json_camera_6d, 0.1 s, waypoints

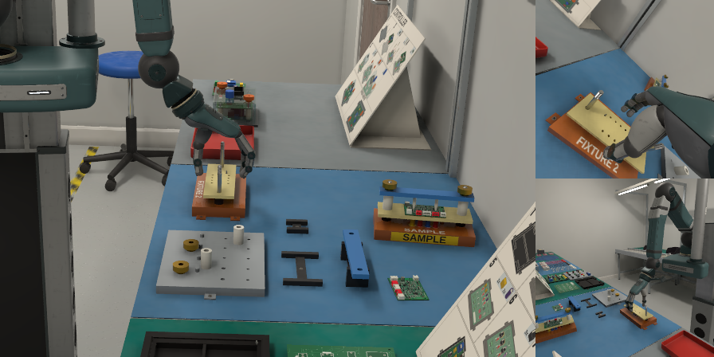R -90 -18 1746, -1 93 37, 100 1 1, 70, tips 15 4 125, 24 89 125, 6 89 126. Base. Camera 679, 4 -93 -36
{"arm": {"position": [-0.090, -0.018, 1.746], "rotation": [-0.007, -0.374, 0.928, 1.000, 0.007, 0.010], "gripper": 0.070, "thumb": [0.015, 0.004, 0.125], "index": [0.024, 0.089, 0.125], "middle": [0.006, 0.089, 0.126]}, "base": [0.000, 0.000, 0.000]}

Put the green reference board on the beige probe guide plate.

{"arm": {"position": [-0.083, -0.061, 1.730], "rotation": [-0.007, -0.367, 0.930, 1.000, 0.006, 0.010], "gripper": 0.070, "thumb": [0.015, 0.004, 0.125], "index": [0.024, 0.089, 0.125], "middle": [0.006, 0.089, 0.126]}, "base": [-0.001, 0.000, -0.001]}
